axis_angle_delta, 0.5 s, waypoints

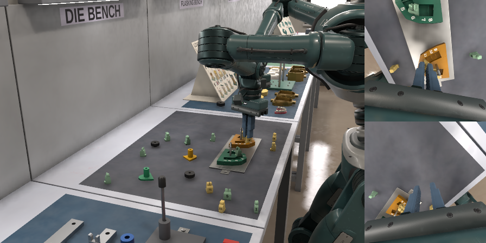R 340 -149 946, 0 0 -100, -63 -77 0, 22. L 322 14 908, 0 1 -100, 89 -45 0, 6. Base. Camera 100 1180 1355, 34 -88 -33, -93 -36 -1

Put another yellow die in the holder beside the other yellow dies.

right position: 0.0 0.0 0.0
left position: 0.0 0.0 0.0; gripper: 2.1
base: 0.0 0.0 0.0
